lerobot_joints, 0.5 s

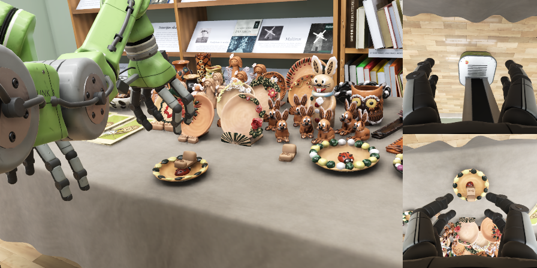R joints -25 25 39 51 126 129 68, 622 17 131, 23 -3 -97, 4 100 -3, 60, tips 18 -38 147, 18 38 147, -18 38 146, -18 -38 146. L joints -19 -46 89 71 117 151 -134, 377 97 100, 0 0 -100, 0 -100 0, 126, tips 18 74 147, 18 -74 147, -18 -74 147, -18 74 147. Torso joints 641. Camera 0 -510 403, 76 54 -35, 55 -83 -10
{"right_j1.pos": -24.7, "right_j2.pos": 25.1, "right_j3.pos": 38.6, "right_j4.pos": 50.8, "right_j5.pos": 126.1, "right_j6.pos": 129.1, "right_j7.pos": 67.8, "right_grip.pos": 47, "right_thumb_x.pos": 18.4, "right_thumb_y.pos": -38.0, "right_thumb_z.pos": 146.8, "right_index_x.pos": 18.4, "right_index_y.pos": 37.7, "right_index_z.pos": 146.6, "right_middle_x.pos": -18.4, "right_middle_y.pos": 37.5, "right_middle_z.pos": 146.4, "right_ring_x.pos": -18.4, "right_ring_y.pos": -37.6, "right_ring_z.pos": 146.4, "left_j1.pos": -19.0, "left_j2.pos": -46.5, "left_j3.pos": 89.0, "left_j4.pos": 71.5, "left_j5.pos": 117.3, "left_j6.pos": 151.0, "left_j7.pos": -133.7, "left_grip.pos": 100, "left_thumb_x.pos": 18.4, "left_thumb_y.pos": 74.0, "left_thumb_z.pos": 146.6, "left_index_x.pos": 18.4, "left_index_y.pos": -74.1, "left_index_z.pos": 146.5, "left_middle_x.pos": -18.4, "left_middle_y.pos": -74.1, "left_middle_z.pos": 146.5, "left_ring_x.pos": -18.4, "left_ring_y.pos": 74.1, "left_ring_z.pos": 146.5, "t1.pos": 640.9}

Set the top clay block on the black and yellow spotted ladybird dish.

{"done": true}
